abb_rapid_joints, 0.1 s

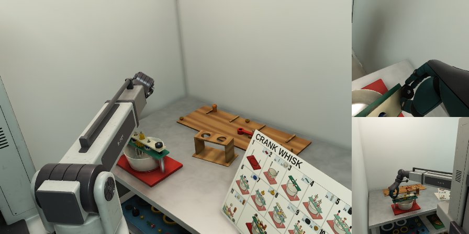R joints -47 91 111 36 -83 -79, 381 515 1008, 0 0 -100, -55 84 0, 30, tips 15 25 122, 24 70 123, 6 70 123, -8 31 78, -18 32 70. Torso joints 696. Base. Camera -40 -710 1701, 42 78 -47, 84 -52 -11
MoveAbsJ [-46.6,91.2,110.6,36.2,-83.0,-78.7], vmax, fine, tool0;
g_MoveTo 30.3;
Set_thumb [15.3,24.7,122.1];
Set_index [24.0,69.7,123.4];
Set_middle [6.0,70.2,122.7];
Set_ring [-8.5,31.4,78.0];
Set_little [-18.4,32.1,70.2];
Set_torso [696.3];
Set_base [0.0,0.0,0.0];

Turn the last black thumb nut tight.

MoveAbsJ [-46.4,91.2,110.3,36.4,-83.1,-78.1], vmax, fine, tool0;
g_MoveTo 25.3;
Set_thumb [15.3,28.7,122.1];
Set_index [24.0,62.7,122.4];
Set_middle [6.0,67.1,122.7];
Set_ring [-8.5,30.7,77.7];
Set_little [-18.3,32.2,70.6];
Set_base [0.2,-0.2,0.0];
